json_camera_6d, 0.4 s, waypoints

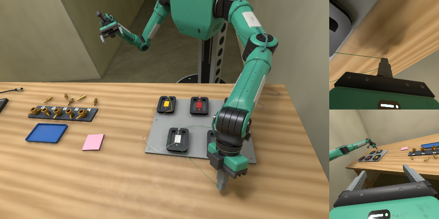R -308 -430 990, 37 76 -54, -90 43 -2, 110. L 173 231 505, -4 95 31, 43 30 -86, 0. Camera 586, -13 -66 -74
{"right": {"position": [-0.308, -0.430, 0.990], "rotation": [-0.214, -0.497, -0.841, -0.904, 0.426, -0.022], "gripper": 0.110}, "left": {"position": [0.173, 0.231, 0.505], "rotation": [0.904, -0.099, 0.415, 0.425, 0.296, -0.855], "gripper": 0.000}}

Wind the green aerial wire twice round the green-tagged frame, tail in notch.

{"right": {"position": [-0.308, -0.430, 0.990], "rotation": [-0.213, -0.496, -0.842, -0.904, 0.427, -0.022], "gripper": 0.110}, "left": {"position": [0.219, 0.221, 0.507], "rotation": [0.755, -0.287, 0.590, 0.656, 0.297, -0.694], "gripper": 0.000}}
